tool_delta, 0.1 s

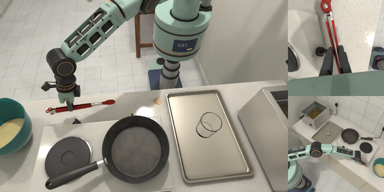R -303 612 327, -15 96 -24, -19 21 96, 12. Camera 1580, 1 84 55, 100 -1 0

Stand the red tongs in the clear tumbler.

R496495492501502499494
